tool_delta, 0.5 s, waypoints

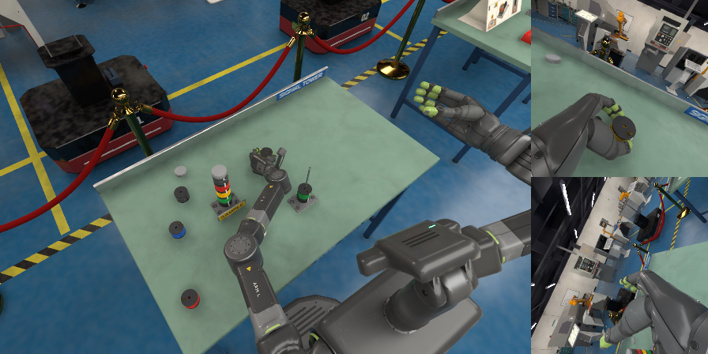R 337 408 473, -93 -7 35, 32 27 91, 96, tips 15 -12 123, 21 106 124, 4 106 125, -13 107 122, -28 104 102. L 11 937 747, 25 53 81, 95 0 -30, 43, tips 16 -17 124, 24 -75 125, 6 -74 125, -9 -40 64, -21 -39 58. Base. Camera 970, 1 83 56, 100 -1 0

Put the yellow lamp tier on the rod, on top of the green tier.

R500500500500500500500 L542505468495500503484t502471492i498517496m499515496r500500496l500499496 B500500500
